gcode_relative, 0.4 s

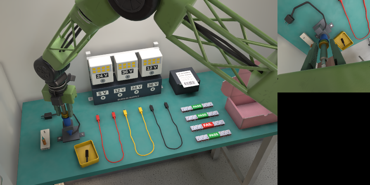R 1009 -29 136, 0 0 -100, -96 -29 0, 37. Base. Camera 431 522 931, 32 -67 -67, -90 -43 0

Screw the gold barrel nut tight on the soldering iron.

G91 G1 X0.0 Y0.0 Z0.0 A0.0 B0.0 C35.0 S36.9
